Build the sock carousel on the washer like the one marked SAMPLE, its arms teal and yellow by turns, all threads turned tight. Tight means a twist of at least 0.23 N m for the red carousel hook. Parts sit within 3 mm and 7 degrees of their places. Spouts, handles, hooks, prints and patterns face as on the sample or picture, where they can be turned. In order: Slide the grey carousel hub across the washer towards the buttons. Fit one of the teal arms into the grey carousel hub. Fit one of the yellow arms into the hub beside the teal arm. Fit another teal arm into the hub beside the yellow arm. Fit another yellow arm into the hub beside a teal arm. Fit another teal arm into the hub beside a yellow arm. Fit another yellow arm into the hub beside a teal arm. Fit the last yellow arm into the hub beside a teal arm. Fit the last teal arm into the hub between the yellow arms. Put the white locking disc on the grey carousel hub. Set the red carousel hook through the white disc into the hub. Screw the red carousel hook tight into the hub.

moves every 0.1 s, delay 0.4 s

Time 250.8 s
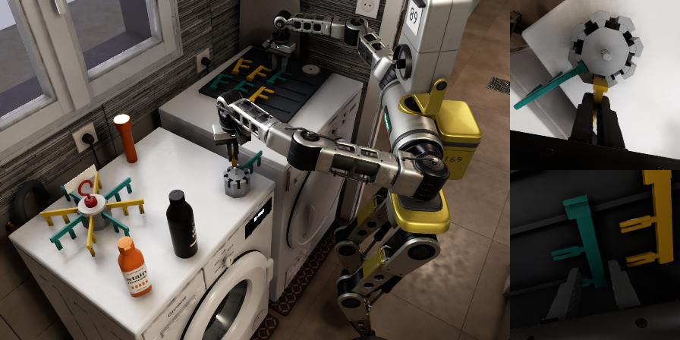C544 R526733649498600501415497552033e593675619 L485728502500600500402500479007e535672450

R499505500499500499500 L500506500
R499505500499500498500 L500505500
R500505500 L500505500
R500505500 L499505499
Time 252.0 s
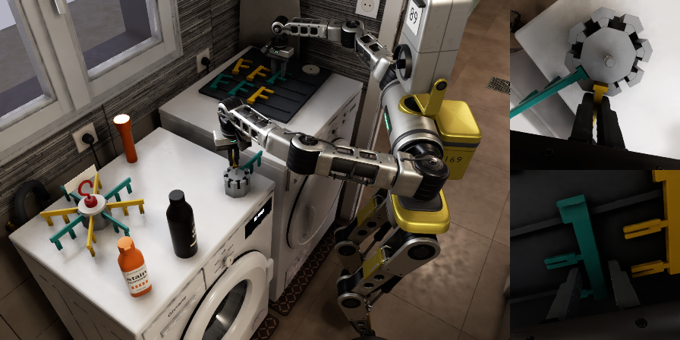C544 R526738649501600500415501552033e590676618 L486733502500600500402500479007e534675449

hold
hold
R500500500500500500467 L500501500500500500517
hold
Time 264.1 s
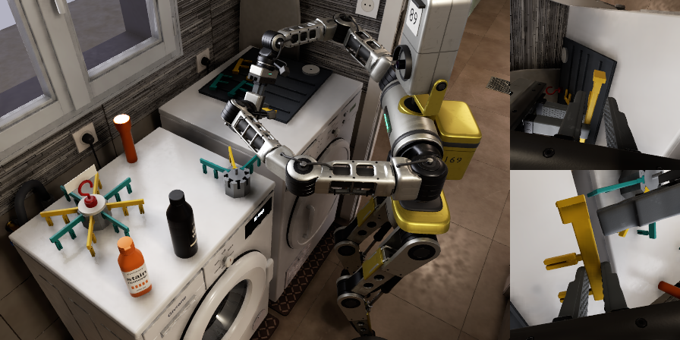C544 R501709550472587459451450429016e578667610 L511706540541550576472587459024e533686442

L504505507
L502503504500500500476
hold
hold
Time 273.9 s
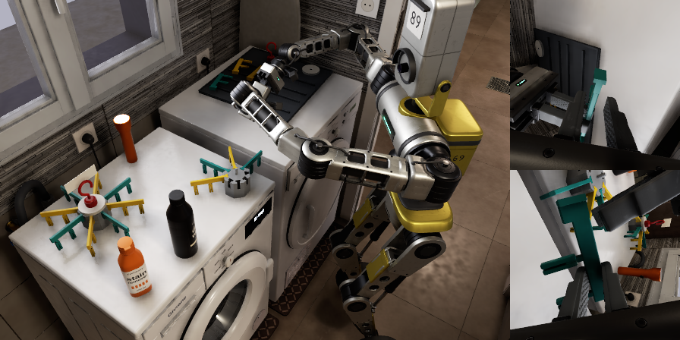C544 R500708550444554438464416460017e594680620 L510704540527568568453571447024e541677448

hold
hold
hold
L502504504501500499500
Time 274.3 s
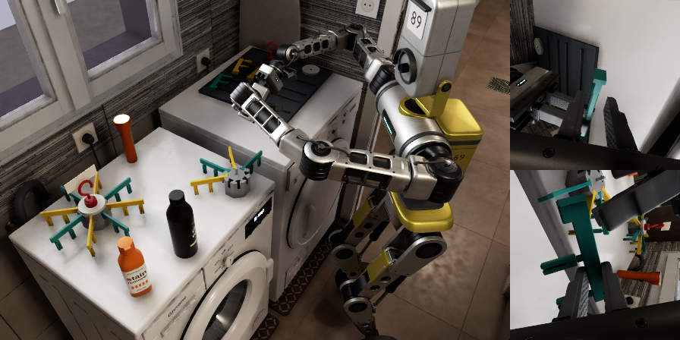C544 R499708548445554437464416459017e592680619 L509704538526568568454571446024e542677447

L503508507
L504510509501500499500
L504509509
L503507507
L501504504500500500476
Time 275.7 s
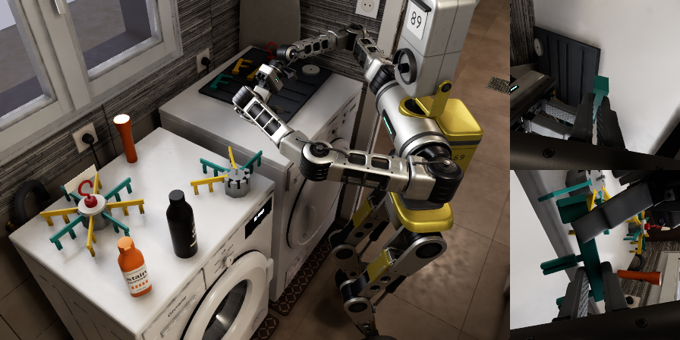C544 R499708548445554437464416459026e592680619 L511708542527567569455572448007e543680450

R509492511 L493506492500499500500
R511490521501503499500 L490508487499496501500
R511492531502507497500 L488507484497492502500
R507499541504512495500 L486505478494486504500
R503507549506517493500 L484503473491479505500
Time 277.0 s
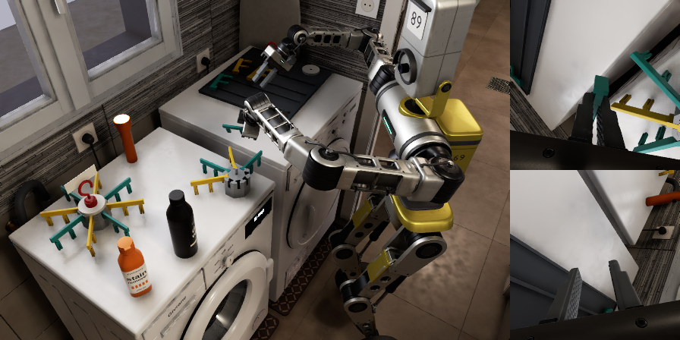C544 R504710588437572472434431471034e607685621 L497713519484584552488551415007e543666429

R502515564499525486500 L484502457485466493500
R502514563498525486500 L486502458487467492500
R502514558497524488500 L489505465489471492500
R502514552497521489500 L492508472492477493500
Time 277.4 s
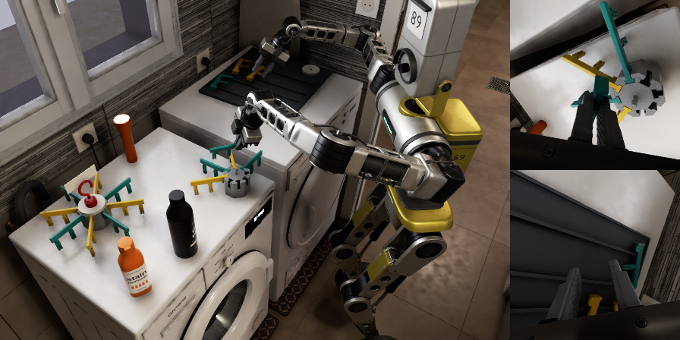C544 R504716617447585498415447497034e604683621 L488714500468593518534529411007e547655431

R501516540497516492500e468492491 L495517481495485495500
R500520527498511495500e476493492 L497526489497491497500
R500519515499506497500e485500495 L498527495
R500517506500503499500e493503498 L499521499
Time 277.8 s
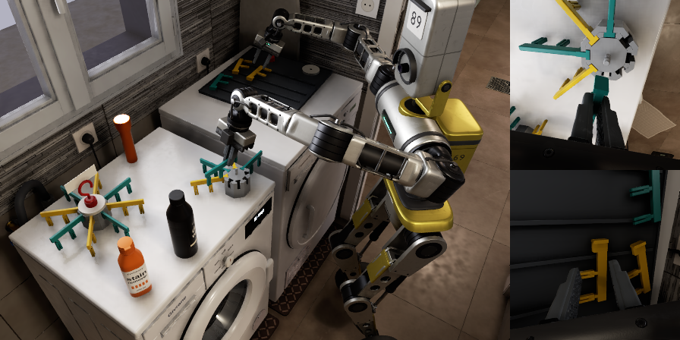C544 R505722643467594511412465531034e593681619 L482715482478597486574508434007e546656440

R499510501 L500511500
R499503500
hold
hold
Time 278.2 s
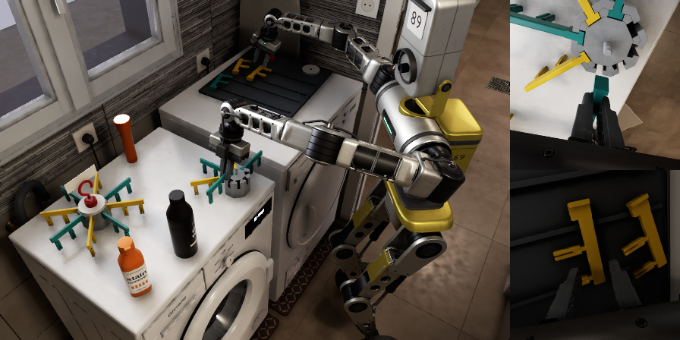C544 R506730656478597512416475548034e582679616 L481725477486597478584500446007e544663444

L500500501
R500502500 L500502501
R499504500500500499500 L500503501
R499505501499500499500 L500504501500501500500
R498505501499500499500 L499505500
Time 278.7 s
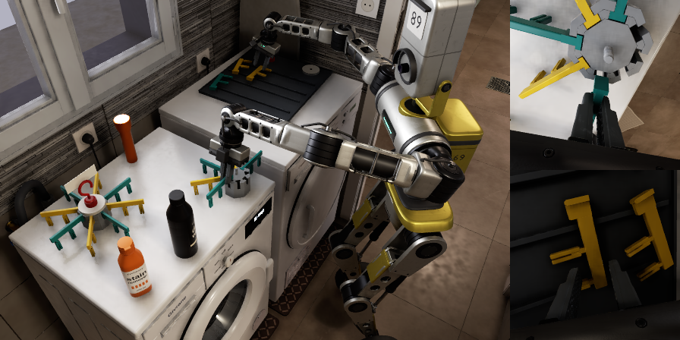C544 R506733657478597513416474548034e582679616 L481728477486597478584500446007e544664443

R498505501499500498500 L500505500
R498504500499500498500 L500505500
R499504500 L500505500
R499505500 L500505500
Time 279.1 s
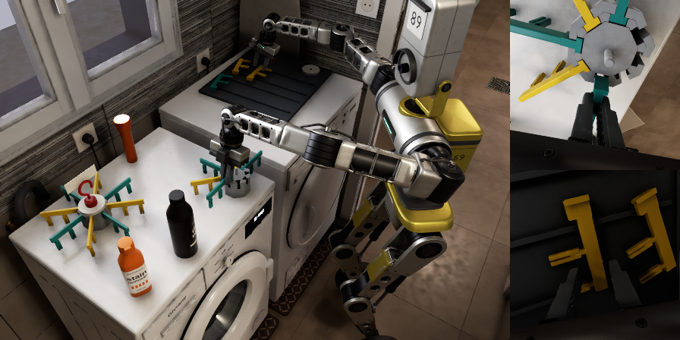C544 R505735657479597512416476549034e581680616 L480729477486597479584500445007e544665444

R499505501 L500505500
R499505501 L500505500
R499505501 L500505500
R499505500 L500505500
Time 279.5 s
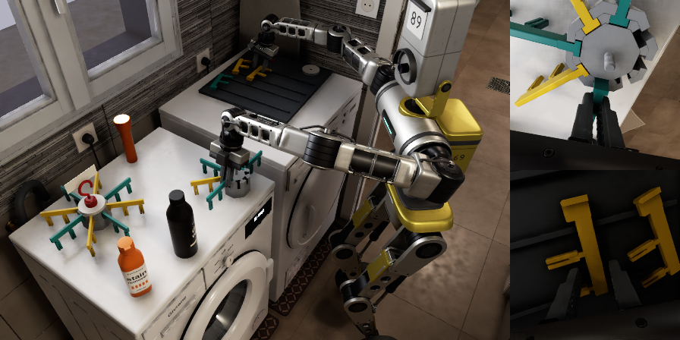C544 R505737657481598511416478549034e578680615 L480731477486597479584500445007e543666444

L500505500
L500504500
R500500500 L500505500
L500505500
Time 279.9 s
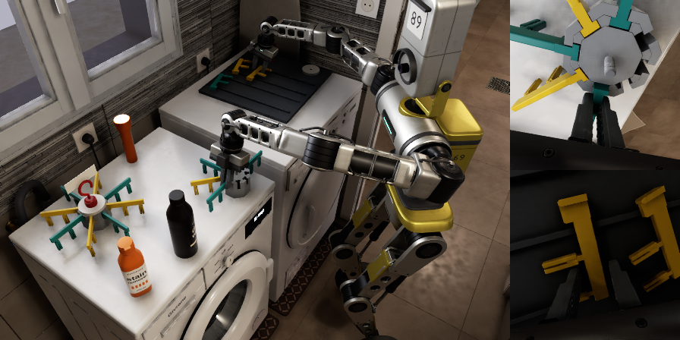C544 R504738657481597511416478549034e577681614 L480733477486597479584500445007e543667444

hold
hold
R500500500499500499466 L500501500500500500517
hold
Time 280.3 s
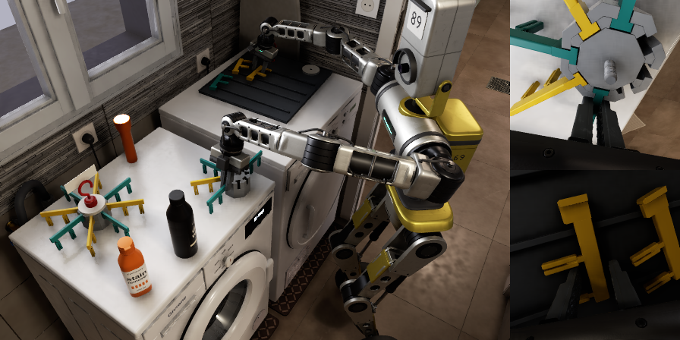C544 R504739657481598511416478549034e577681614 L480736477486597479584500445007e543669444

R500500500500500500500
hold
R500499500 L500498500
R499492500 L500491500
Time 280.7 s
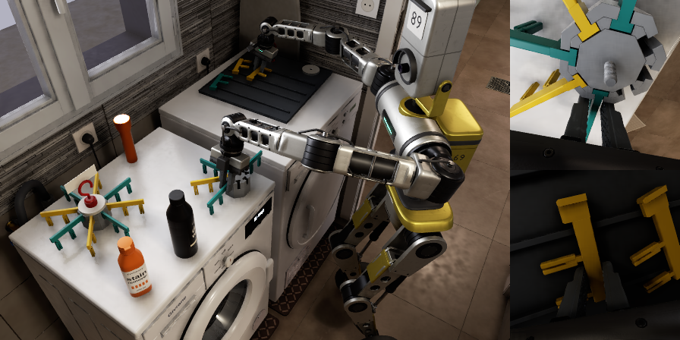C544 R504739657481598510416478549019e576681614 L480736477486597479584500445016e543669443

R500482499 L500483501e503488502
R501473495500497501500 L502475502500501500500
R502468488501492502500 L504471505501502502500
R504472477502485503500 L510476513504506504500
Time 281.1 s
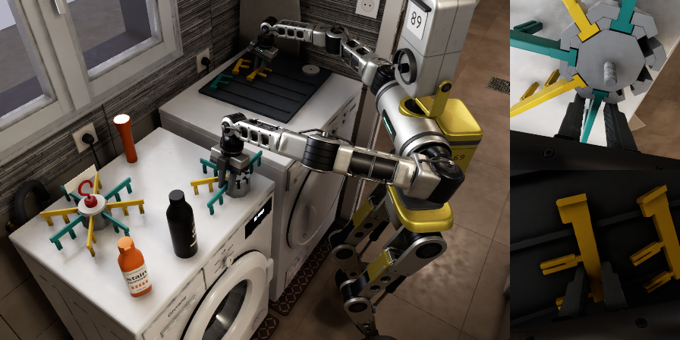C544 R504739657481598511416478549017e576681614 L480735477486597479584500445024e543669443

R505479465502478504500 L516483521507510506500
R507486453501471506500 L524488530511515507500
R508489445501467508500 L529490537514518508500e508479475
R510490440500464509500 L533490541515519509500
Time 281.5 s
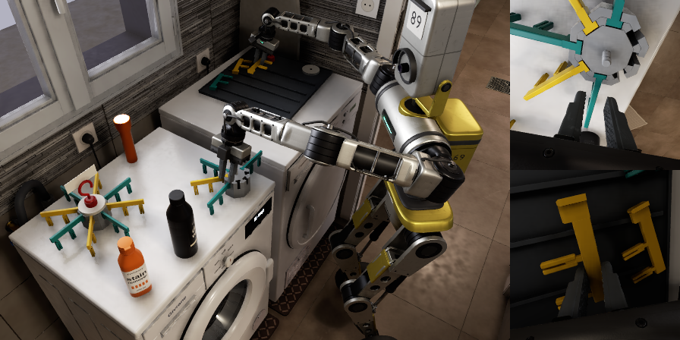C544 R505727654478597510412476542017e580678615 L482725479483597480582503443024e544663443

R510490438498463508500 L535489543516519509500
R510490438497463508500 L536489543517519507500
R510490438496463508500 L536489543518519506500
R512489437495463508500 L537489543518519505500e501501489
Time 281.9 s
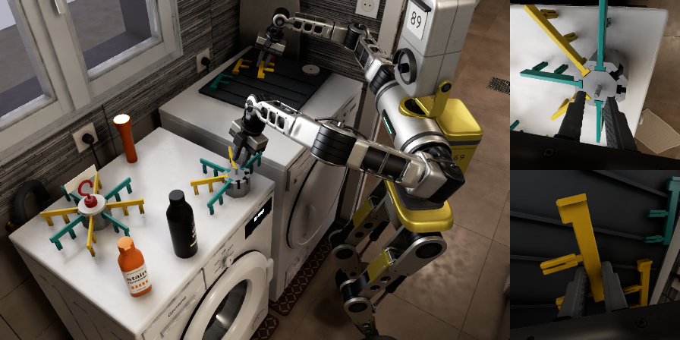C544 R508721633466594501406466501017e595681620 L492720492470595502566522428024e547653434

R513490437494463507500 L537489543518519504500e500502493
R513489437493462506500 L537488543519518504500
R513489437493462505500 L538487542519518502500
R514489438492463504500 L539487542519517501500
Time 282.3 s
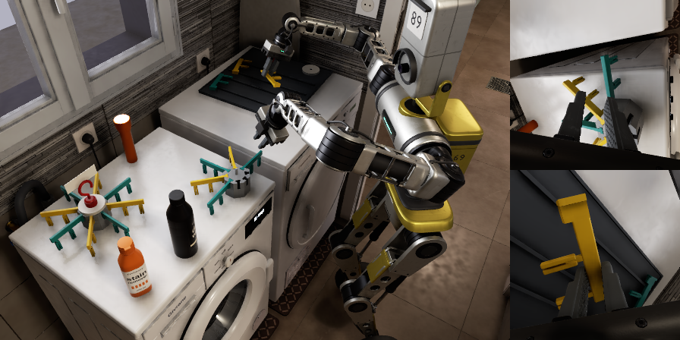C544 R513716607461589477423455455017e604683621 L507715511464587535540548422024e549650426

R515490440491464503500 L539487541519517500500
R515490445492467502500 L536489537517515499500e493516508
R513491453493471501500 L530490531514513499500
R510495464494478500500 L522494525511509499500
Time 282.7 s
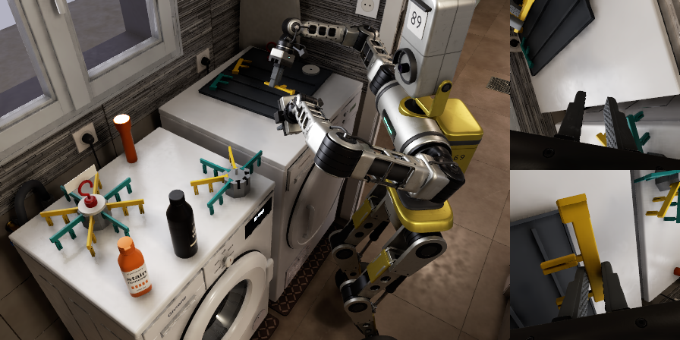C544 R519712580473583451461444427017e603683621 L524709529474571565517570430024e548653424

R507499475496486500500e486493496 L514498519507506499500
R504503485498493500500e493494497 L507502514503503499500
R501504491 L502503511
R500504496 L500504506
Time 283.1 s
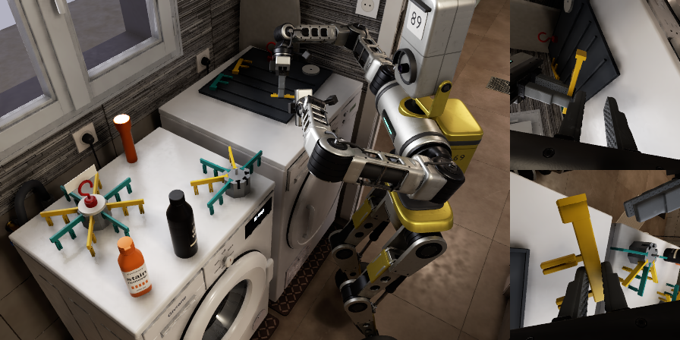C544 R525708560496577436495436423017e593680620 L537705543489556582506583444024e545659427

hold
R500500500
hold
L500500501501500500500
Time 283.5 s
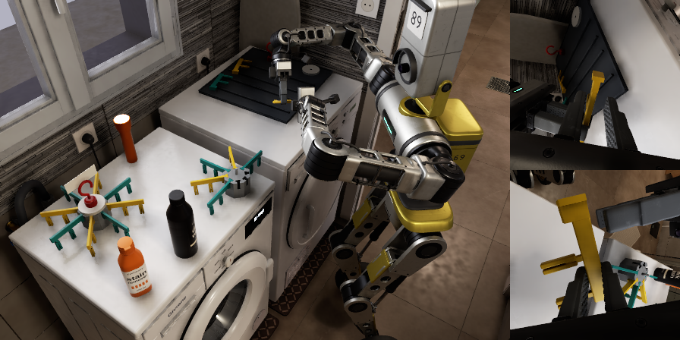C544 R527709552505574433505433426017e589678618 L541705550494550586504586450024e544663432

L500503504
L500505507501501500500
L499507510
L499507511
L499505509
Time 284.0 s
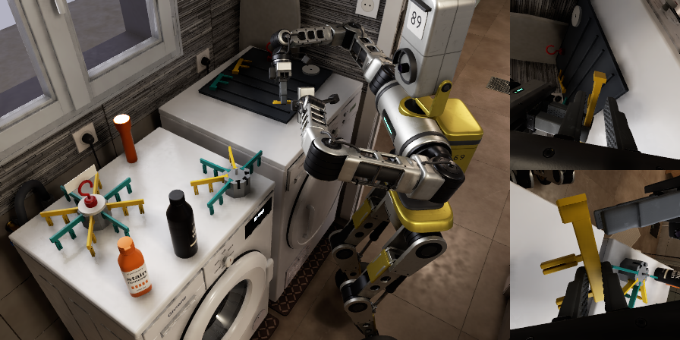C544 R527709552505574433505433426017e589678618 L540706551494550586504587450024e544664432

L500503506501500500476
hold
hold
hold
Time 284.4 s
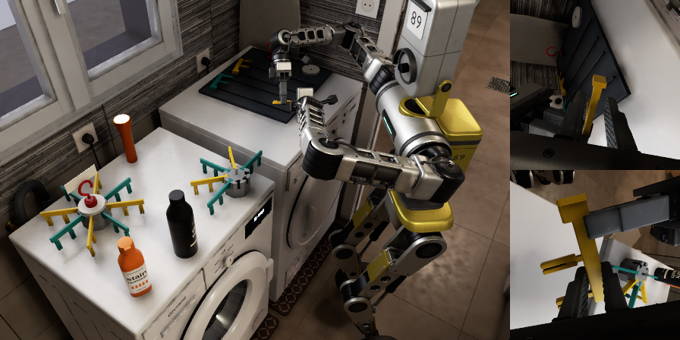C544 R526709552505574433505433426017e589678618 L540708554495549587503587451024e543666436

R500500500500500500517
hold
hold
hold
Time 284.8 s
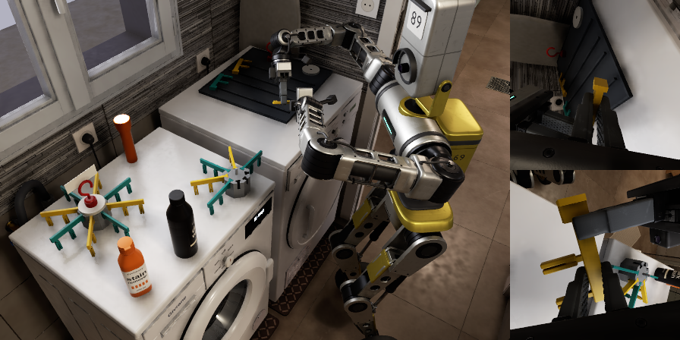C544 R527709552505574433505433426017e589678618 L540709556495548587503587452007e543667437

R500499501 L500501499
R500494505 L500504496
R499488511500501500500 L499508492499499500500
R497486519501505499500 L497510488498497500500
R494487526502511498500 L494509485497495500500
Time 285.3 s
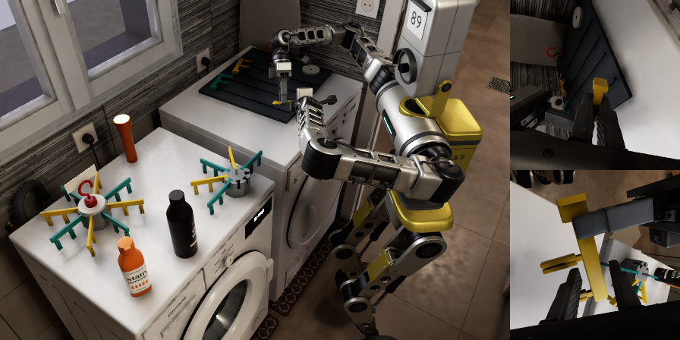C544 R526709552505574433505433426034e589678618 L540709556495549587503587452007e543667437

R492494531504519495500 L489506481494491500500e501498489
R489502533505527493500 L484503478491486499500e502491489
R487507537505534491500 L479501473490482498500e503487490
R485510541504538490500 L476501469488480496500
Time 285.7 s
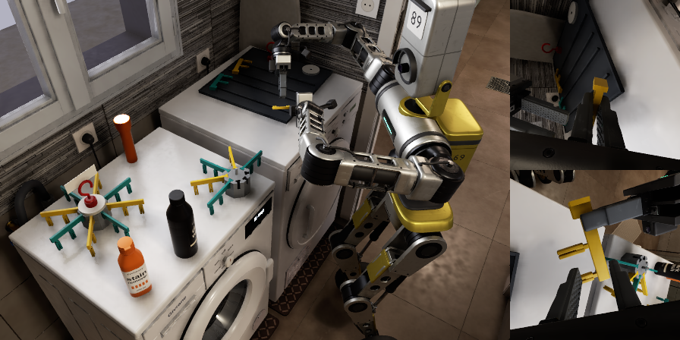C544 R525704558502575434501434425034e590678619 L539712552492550586505586450007e542670435

R485511543503539489500 L475502467488479495500
R486511544502540488500 L476502467488479494500
R486511544500540487500 L477502466488479494500
R486510543498539488500 L477501465488479493500e506483498
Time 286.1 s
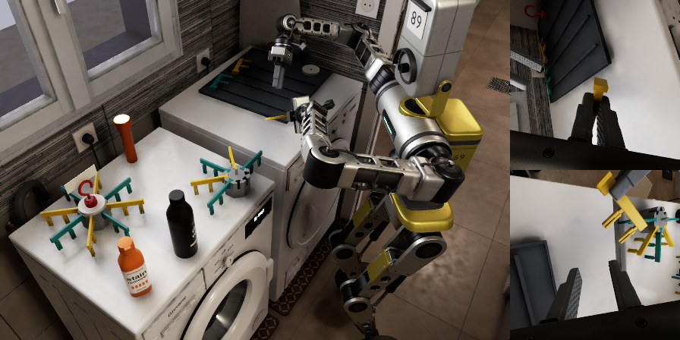C544 R521705573484580442462441429034e596680620 L532714541476561575518579442007e543667430

R487510543496539489500 L477502466489478492500e505486499
R487510543494539490500 L477501466490478491500e504489499
R487510543493539491500 L479501466491479490500e503492499
R487510542492538492500 L479501466492479490500e503493499
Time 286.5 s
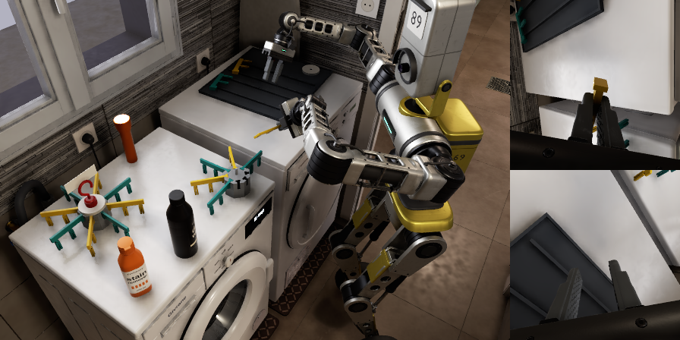C544 R514710592469585458419453464034e600682621 L522714527462575553544566439007e545661427

R487510542490538493500 L480501466493479489500
R487510542489538495500 L480501467494479488500
R487509542489537497500 L480501467494479488500
R487509542489537499500 L481501467495479488500
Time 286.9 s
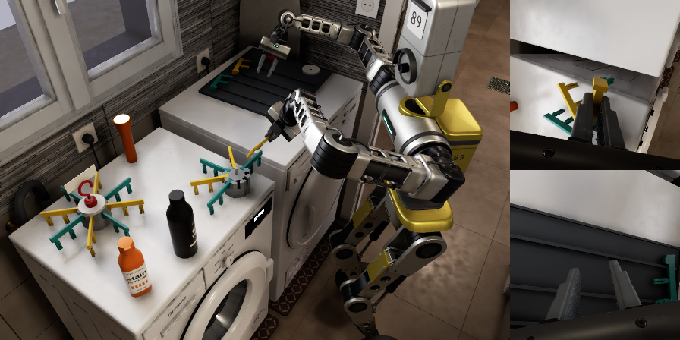C544 R509714611461587470408466519034e600682621 L513715512460587529571549449007e547656426

R486509543489537501500 L481500468496479487500
R487509544490537503500 L481500468497478487500
R487508543490537504500 L482500469499479488500
R487508543491536506500 L483500471500480488500
